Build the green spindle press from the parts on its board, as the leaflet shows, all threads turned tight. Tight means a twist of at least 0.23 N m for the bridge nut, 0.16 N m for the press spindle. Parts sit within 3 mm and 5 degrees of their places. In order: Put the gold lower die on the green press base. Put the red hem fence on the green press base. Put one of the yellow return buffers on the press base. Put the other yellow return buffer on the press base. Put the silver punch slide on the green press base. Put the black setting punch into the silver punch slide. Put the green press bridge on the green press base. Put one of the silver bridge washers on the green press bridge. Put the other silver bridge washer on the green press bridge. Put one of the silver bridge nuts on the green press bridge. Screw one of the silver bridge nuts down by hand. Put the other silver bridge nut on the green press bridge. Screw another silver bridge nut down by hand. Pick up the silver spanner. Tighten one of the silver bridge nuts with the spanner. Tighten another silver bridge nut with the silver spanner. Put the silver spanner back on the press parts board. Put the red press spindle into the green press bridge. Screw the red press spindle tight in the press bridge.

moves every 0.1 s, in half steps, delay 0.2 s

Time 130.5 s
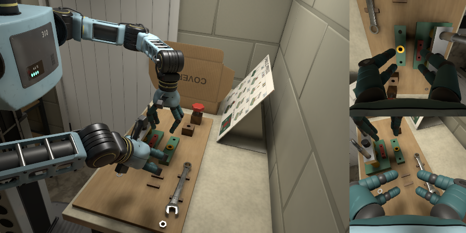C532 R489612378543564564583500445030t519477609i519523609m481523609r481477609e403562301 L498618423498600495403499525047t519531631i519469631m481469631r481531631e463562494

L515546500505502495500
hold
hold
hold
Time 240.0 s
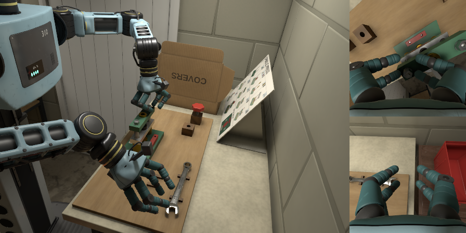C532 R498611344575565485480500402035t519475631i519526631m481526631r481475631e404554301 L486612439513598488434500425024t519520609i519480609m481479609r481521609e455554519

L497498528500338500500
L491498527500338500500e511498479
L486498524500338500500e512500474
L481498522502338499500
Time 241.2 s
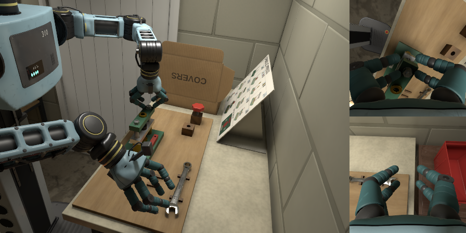C532 R498612344575565485480500402035t519475631i519526631m481526631r481475631e404555301 L480612448495599516595500531024t519520609i519480609m481479609r481521609e458558512

L485500481500346500500e494508510
L490500484500386500500e495500512
L494500491e497504505
Le499504502
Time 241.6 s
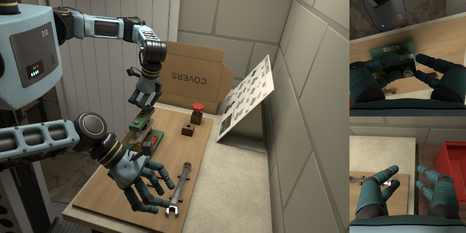C532 R498612344575565485480500402035t519475631i519526631m481526631r481475631e404554301 L477612445485599507539500592024t519520609i519480609m481479609r481521609e458559513

L498498501498490501500
hold
hold
hold
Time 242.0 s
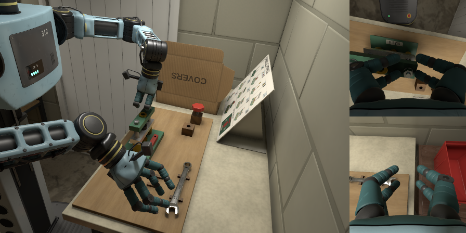C532 R498612344575565485480500402035t519475631i519526631m481526631r481475631e404554301 L476612443483599502511500599024t519520609i519480609m481479609r481521609e457560513

L499500502500502500500t500495500i500504501m500505500r500495500
L499500502500504500500
L499500502500506500500t500495500i500505500m500505500r500495500
L499498502500514500500t500495500i500505500m500505500r500495500
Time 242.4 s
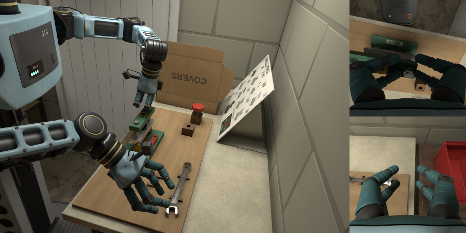C532 R498612344575565485480500402035t519475631i519526631m481526631r481475631e404554301 L476612443483599501510500599020t519518609i519481609m481481609r481519609e457560514

L500498508500550500500t500496500i500505500m500505500r500495500
L504498515500592500500t500500499i500501499m500502498r500498498
L507500521500626500500t500500498i500502497m500504496r500496496
L512500522502644499500t500498497i500504496m500506495r500494495
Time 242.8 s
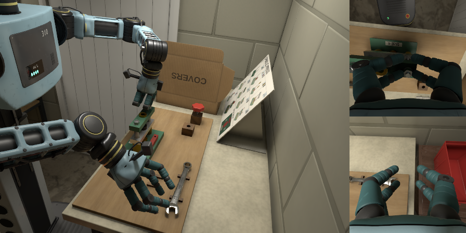C532 R498612344575565485480500402035t519475631i519526631m481526631r481475631e404554301 L477612444483599504524501597009t519512609i519487609m481485610r481516610e457560513

L517500518501650498500
L520498513501652498500
L521498509500652500500
L524498504500652500500e501482502
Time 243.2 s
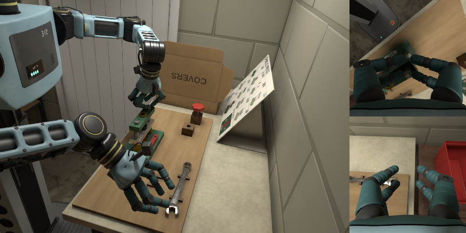C532 R498612344575565485480500402035t519475631i519526631m481526631r481475631e404554301 L479612447491599514584500555005t519511606i519490606m481486609r481515609e458559512

L525498500500652500500e498480509
L523498494499652498500
L522498490501652498500
L519498485501652498500i500499500
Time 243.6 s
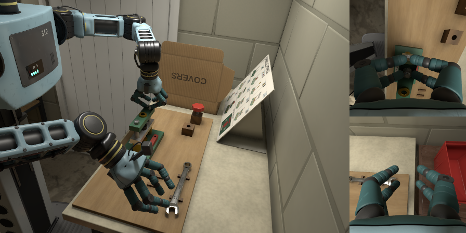C532 R498612344575565485480500402035t519475631i519526631m481526631r481475631e404554301 L483612448504599516597500476004t519511606i519491605m481485609r481515608e458557512

L516498481500652500500
L511498479500652500500
L506498476500654500500
L500498475499654498500
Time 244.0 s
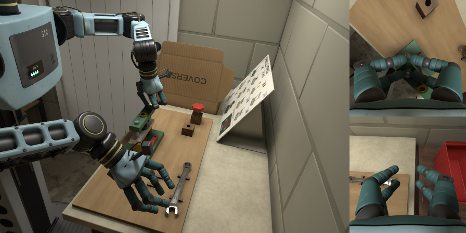C532 R498611344575565485480500402035t519475631i519526631m481526631r481475631e404555301 L486613445515599508549500413004t519511606i519490605m481485609r481514608e458555514

L496498476499652498500
L490498478499652498500e490496519
L486498479500652500500e492496517
L481498482500652500500e496498507
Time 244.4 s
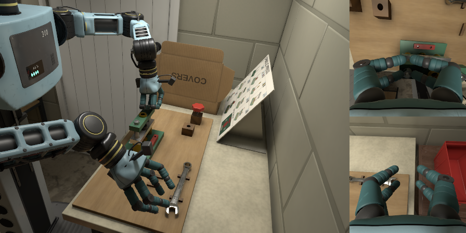C532 R498612344575565485480500402035t519475631i519526631m481526631r481475631e404555301 L487613441516598495469500405005t519511606i519490605m481485609r481514608e456555517

L478498485500652500500e497502505
L475498490500652500500e499506502
L474498494500654500500e501506498
L475498498500646500500e504504493
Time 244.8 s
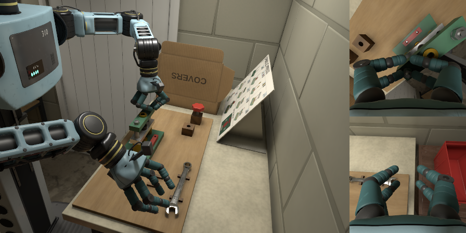C532 R498612344575565485480500402035t519475631i519526631m481526631r481475631e404554301 L484613438508599485410500457005t519511606i519490605m481485609r481514608e455555519

L480498501498608501500
L488498501498564501500
hold
hold
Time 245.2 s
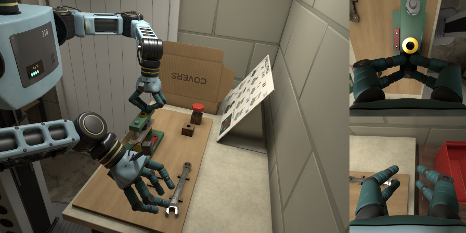C532 R498612344575565485480500402035t519475631i519526631m481526631r481475631e404555301 L480613438496598483404500527005t519511606i519490605m481485609r481515609e455555518

hold
hold
hold
hold
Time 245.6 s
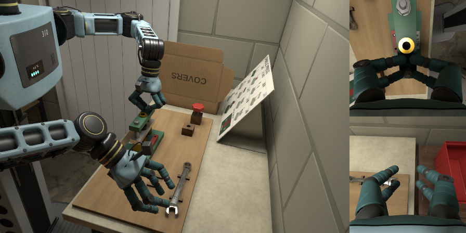C532 R498611344575565485480500402035t519475631i519526631m481526631r481475631e404555301 L480612438494598483406500534005t519511606i519490605m481486609r481515609e455555518

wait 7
R503506510512510505500 Lt500501501m500505497
R507516519526522512500 Lt500505503i500495503m500500499r500500499
R515524535548544525500 Lt500512504i500488505m500493501r500507501
R521530550563564535500 L498496501t500514504i500485505m500489502r500511502
R527534563573582543500 L499484502t500511502i500488503m500489502r500510502
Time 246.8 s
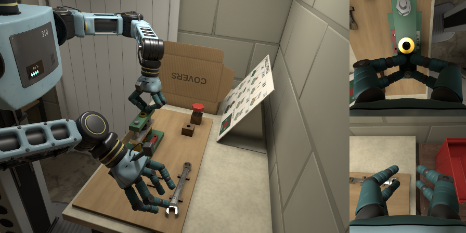C532 R499613345573567485476505403035t519475631i519526631m481526631r481475631e406555302 L480612438494598483406500534007t519512607i519489606m481485609r481515609e455555518

R529536571573592549500 L499470502r500508502
R527538574567600553500e607508569 L502452506499498498500m500497501r500504501
R527538574560606555500e608512584 L509440510497492497500m500499500r500501500
R527538572549610555500 L536430528490480492500
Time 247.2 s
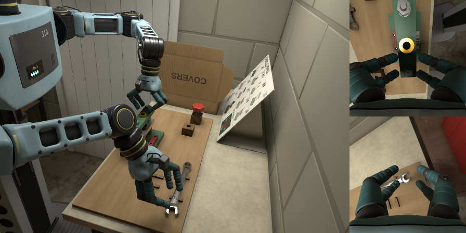C532 R502619353551585488439527426035t519475631i519526631m481526631r481475631e420555308 L480611437494598483406500534035t519526611i519475610m481475610r481526611e455555518

R526536570539608556500 L565422545481464489500i500499500
R522532560527592549500 L596418566469450485500
R516528547518572537500 L615414578463440483500
R508520529510544522500 L625414585457436484500
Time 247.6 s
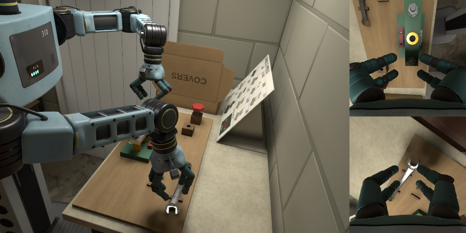C532 R506624362522597494406520473035t519475631i519526631m481526631r481475631e436557321 L483602439498598480404503528036t519526611i519474611m481474611r481526611e453551522

R502510514 L628412587453436485500
L630414586448436489500
L632416588444438492500
L632420588443440494500
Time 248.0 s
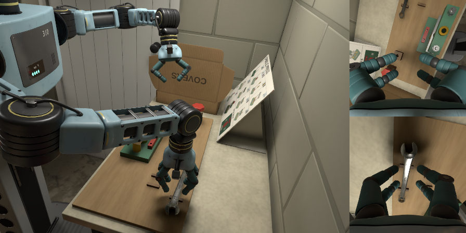C532 R508629370500600500401500512035t519475631i519526631m481526631r481475631e443560331 L504587452516590461401514491037t519526611i519474611m481474611r481526611e446550531

L627424585441444497500
L607432571450456498500
L580442554460466498500
L547460531475480498500
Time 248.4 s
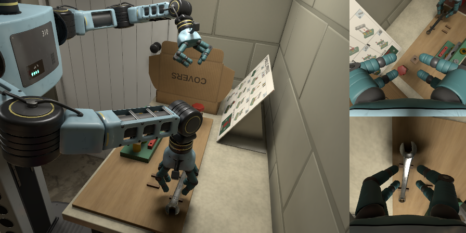C532 R508629370500600500401500513035t519475631i519526631m481526631r481475631e443561331 L522576464532577446409510460037t519526611i519474611m481474611r481526611e442552535

hold
L507490502
hold
hold
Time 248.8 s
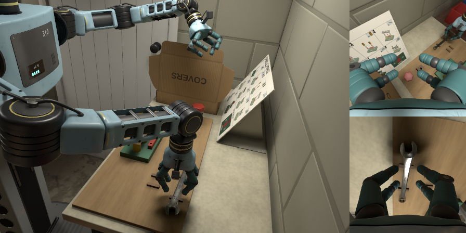C532 R508629370500600500401500513035t519475631i519526631m481526631r481475631e443561331 L536567472543564437418500443037t519526611i519474611m481474611r481526611e443552534

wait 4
L495498497
R497500497
hold
hold
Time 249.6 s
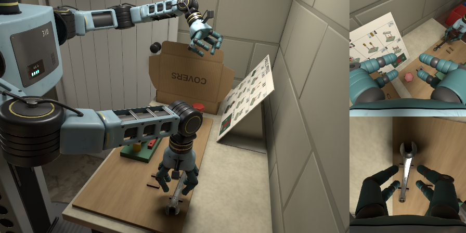C532 R508629370500600500401500513035t519475631i519526631m481526631r481475631e443561331 L536567472544564437418500443037t519526611i519474611m481474611r481526611e443552534

R498498499
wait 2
Lt500502502i500498502m500498502r500502502
Lt500510512i500490512m500490512r500510512
Lt500523518i500475519m500475519r500525519
Lt500531517i500467518m500467518r500533518
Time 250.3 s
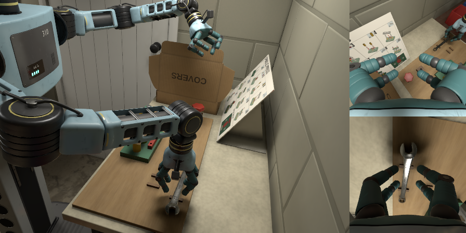C532 R508629370500600500401500513035t519475631i519526631m481526631r481475631e443561331 L536566472544564437418500443037t519527611i519473611m481473611r481527611e443552534

Lt500526509i500471510m500471510r500528510
Lt500514503i500485503m500485503r500515503
Lt500508500i500492500m500492500r500508500
Li500496500
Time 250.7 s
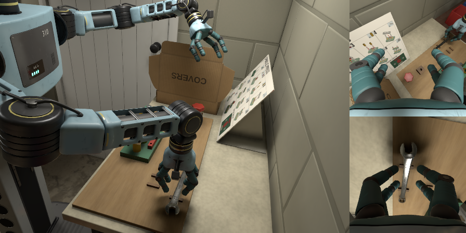C532 R508629370500600500401500513035t519475631i519526631m481526631r481475631e443561331 L536566472544564437418500443100t519558631i519442631m481442631r481558631e443552534

hold
R498504501500504500500t500502500i500496499m500496499r500504499 Lm500499500r500501500
R498512501500510500500t500506498i500490497m500490497r500510497
R501518502498516501500t500503499i500496499m500495499r500504499
R503518503498520501500t500500501i500501501m500501501r500498501
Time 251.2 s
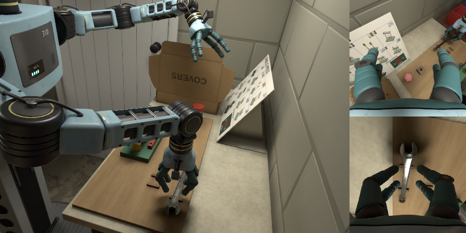C532 R508629370500600500401500513035t519475631i519526631m481526631r481475631e443561331 L536566472544564437418500443112t519566631i519434631m481434631r481566631e443552534

R503522503500518500500t500498501
R501534502500512500500i500503501m500503501r500497501
R498544499
R496546499
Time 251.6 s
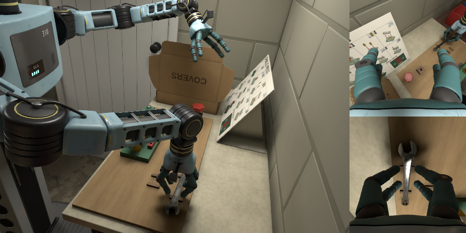C532 R509632370499600500403500522029t519477631i519522631m481522631r481478631e444562333 L536566472544564437418500443112t519567631i519434631m481434631r481566631e443552534

R498536499
hold
hold
hold
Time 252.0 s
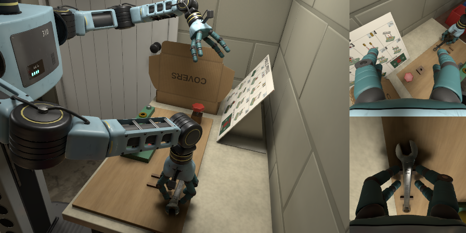C532 R509639370499600500403499525030t519477631i519523631m481523631r481477631e444565334 L536566472544564437418500443112t519567631i519434631m481434631r481566631e443552534

hold
Rt500505500i500495500m500495500r500505500 Lt500494500i500506500m500506500r500494500
Lt500488500i500512500m500512500r500488500
Ri500495500m500495500r500505500 Lm500511500
Rt500505500i500495500m500495500r500505500 Lt500490499i500510499m500511499r500490499
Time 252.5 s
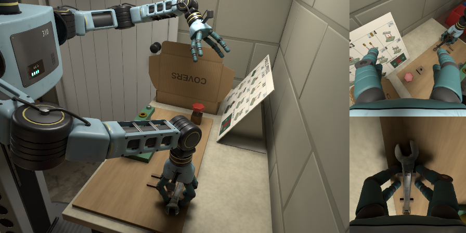C532 R509640370499600500403499525029t519478631i519523631m481523631r481478631e444566334 L536566472544564437418500443112t519565632i519435632m481435631r481565631e443552534

Ri500495500m500495500r500505500 Lt500489499i500510499m500511499r500490499
Rt500502500i500498500m500495500r500505500 Lt500489500i500511500m500511500r500489500
Rt500499500i500500499m500495500r500500499 Lt500488500i500512500m500512500r500488500
Rt500506498i500490497m500492497r500508497 Lt500488500i500512500m500512500r500488500
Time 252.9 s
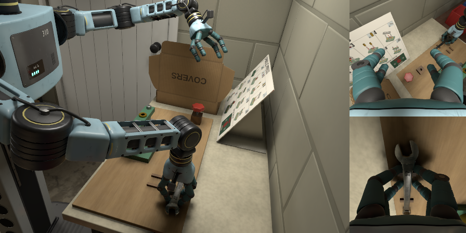C532 R509640370499600500403499525019t519483631i519518632m481516631r481483631e444566334 L536566472544564437418500443086t519550631i519449631m481450631r481551631e443552534

Rt500515494i500477490m500479490r500522490 Lt500498500i500503500m500504500r500497500
Rt500523489i500466482m500469481r500533482 Lt500489499i500516498m500516498r500484498
Rt500524488i500465479m500467479r500535479 Lt500498500i500503500m500503500r500497500
Lt500487498i500518497m500517497r500482497
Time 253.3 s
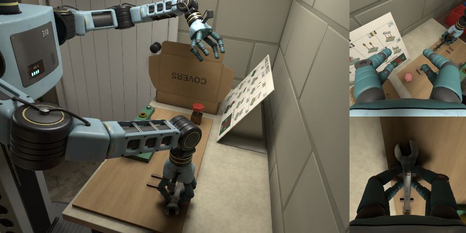C532 R509640370499600500403499525016t519484631i519516631m481514631r481484631e444566334 L536566472544564437418500443061t519537631i519461631m481462631r481539631e443552534

Lt500502500i500498500m500497500r500502500
Lm500496501
Li500493501r500507501
hold
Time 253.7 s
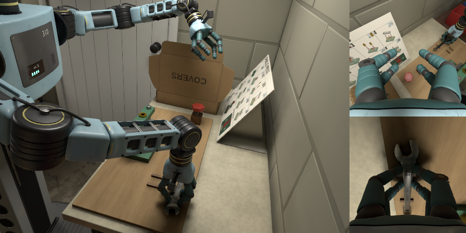C532 R509640370499600500403499525014t518485630i519516631m481513631r481486631e444566334 L536566472544564437418500443041t519529630i519472630m481473630r481527630e443552534

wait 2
R498496499
R498486499
R498470501
R495452505
